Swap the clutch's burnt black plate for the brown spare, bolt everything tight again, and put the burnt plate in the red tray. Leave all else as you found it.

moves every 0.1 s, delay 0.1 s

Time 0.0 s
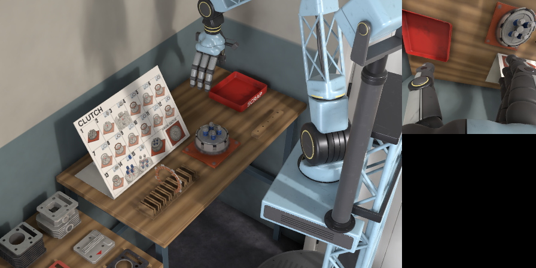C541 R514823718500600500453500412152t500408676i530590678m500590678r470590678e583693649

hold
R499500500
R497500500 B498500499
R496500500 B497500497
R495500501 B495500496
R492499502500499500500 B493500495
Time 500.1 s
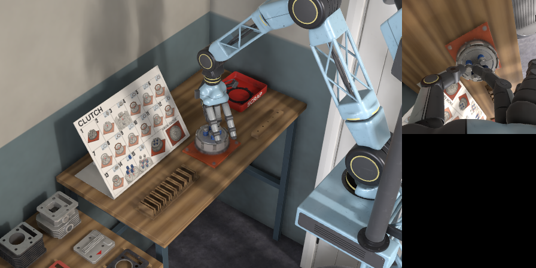C541 R514848677500600500538500408014t500480675i530624657m500518678r470625657e581701624

Rt500502500m500498500
Rt500504500m500496500
hold
Rt500504500m500496500
Rt500501500m500497499r500499501
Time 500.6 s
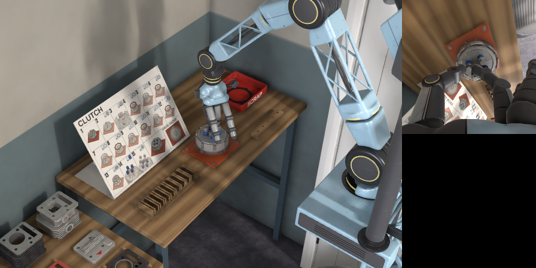C541 R514848677500600500538500407010t500482676i530624657m500516678r470625657e581701624

Rt500505498i500495505m500492497r500496503
Rt500508496i500493506m500486494r500493506
Ri500493506r500493506
Rt500509496i500492506m500486494r500492506
Rt500509497i500492506r500492506
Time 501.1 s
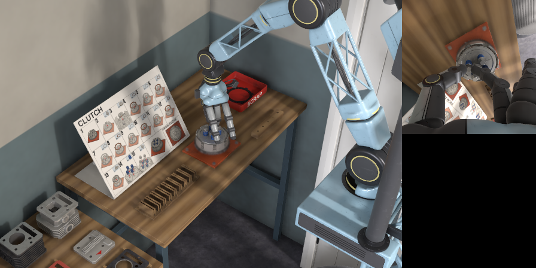C541 R514848677500600500538500407007t500483675i530619662m500514677r470619662e581701624

Ri500492506r500492506
Ri500492505r500492505
R500500500501508500500i500492505r500492505
R500500500500527500500i500492505r500492505e492500489
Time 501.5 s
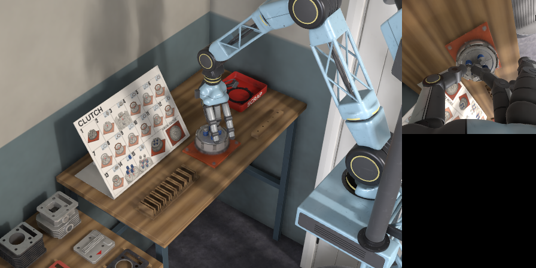C541 R514848677500600500538500407007t500483675i530610669m500514677r470610668e581701624

R500500500500543500500i500492505r500492504
R500501500500550500500
R501501500500551500500
R501501500500552500500i500499500m500487495r500495502
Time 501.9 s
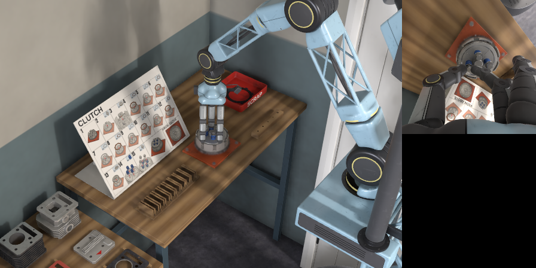C541 R514848677500600500488500401007t500484675i530601674m500514677r470600674e577701619

R501501500500552500500e486502483
R501501500500551499500
R500501500500551499500i500498501r500498501
R501501500500551499500
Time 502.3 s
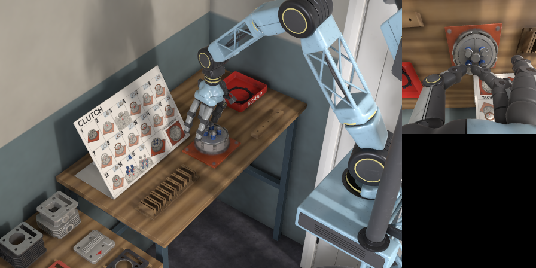C541 R514848677500600500425500434007t500484675i530599674m500514677r470596676e572702613

R501501500500551500500i500496501
R501501500500551500500e486505483
R501501500500551500500
R500501500500551499500
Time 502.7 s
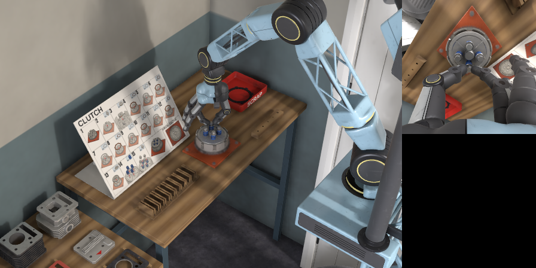C541 R514848677500600500400500500007t500484675i530595676m500514677r470595676e567704607

R501501500500552499500
R501501500500552499500e483509481
R501501500500551500500
R500501500500551500500
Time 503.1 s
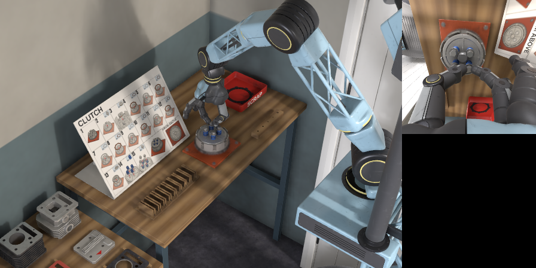C541 R514848677500600500426500567007t500484675i530595676m500514677r470595676e561706600

R501501500500551500500e482512481
R500501500500551499500
R500501500499551499500
R501501500499551500500
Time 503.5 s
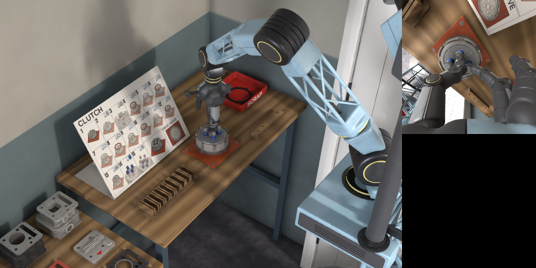C541 R514848677500600500489500599007t500484676i530595675m500514677r470595676e554711592

R501501500500551500500e481516481
R501501500500551500500
R500501500500551499500
R501501500500550499500e480520482
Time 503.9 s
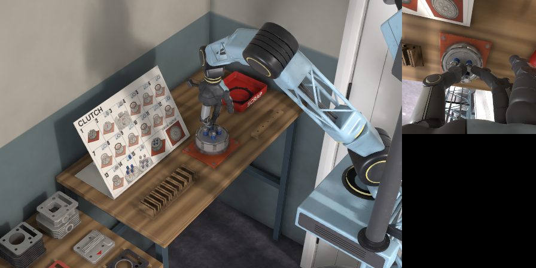C541 R514848677500600500558500582007t500484676i530595675m500514677r470595676e547717585

R500501500500550500500
R501501500500550500500e481522483
R501501500500549500500
R500502500500542500500
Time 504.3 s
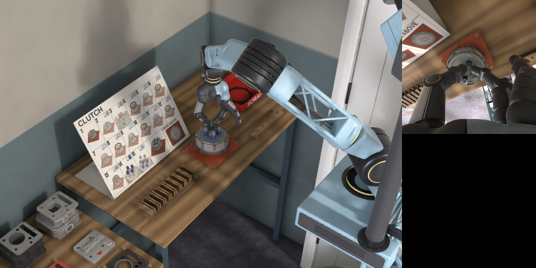C541 R514848677499600500597501524007t500483676i530595675m500513677r470595676e540725578

R501501500500524500500
hold
hold
R500500501t500508496i500499501m500490496
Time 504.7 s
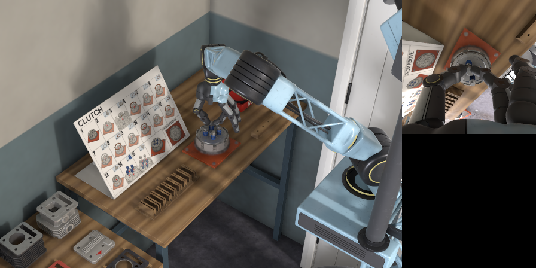C541 R514848677500600500599500485007t500483676i530595675m500513677r470595676e536729574

R500498501t500503499m500496499
R501497500t500499500i500500499m500500499
R501495500500497500500i500500499m500501500
R500496500500481500500t500499500e506492504
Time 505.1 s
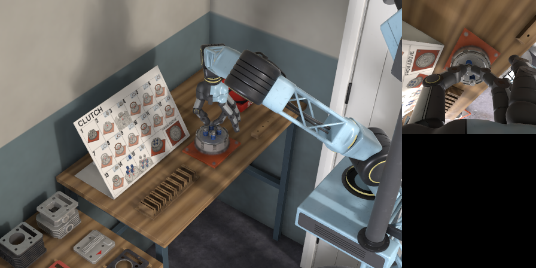C541 R514848677500600500599500486008t500482676i530595676m500514678r470595676e536729574

R500498500500463500500t500499500i500501500m500501500e512485511
R500500500500452500500t500498500i500508497m500503500r500507497
R501499500500450500500i500507497e518479517
R500499500500451500500r500506497
